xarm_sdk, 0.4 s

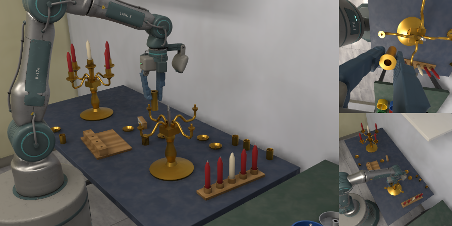R 471 -79 343, -7 1 -100, 96 -26 -7, 24. Base. Camera -338 -1149 841, 58 72 -39, 77 -64 -5
arm.set_servo_cartesian([471.4, -78.7, 343.3, -175.7, 0.4, 75.2])
arm.set_gripper_position(225)
base.move(0.0, 0.0, 0.0)

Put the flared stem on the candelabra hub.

arm.set_servo_cartesian([542.0, -58.3, 360.4, -176.2, -0.1, 75.2])
arm.set_gripper_position(4)
base.move(0.0, -0.2, 0.0)
